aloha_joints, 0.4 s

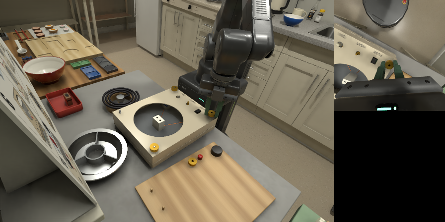R joints -46 25 99 0 56 -167, 391 254 939, 0 0 -100, -55 84 0, 22. Torso joints 415. Base. Camera 841 507 1345, -53 -55 -65, -76 65 8
[-0.810, 0.443, 1.720, 0.002, 0.973, -2.913, 0.20, 0.415, 0.000, 0.000, 0.000]

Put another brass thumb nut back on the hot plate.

[-0.810, 0.451, 1.725, -0.002, 0.964, -2.260, 0.00, 0.415, 0.000, 0.000, 0.000]
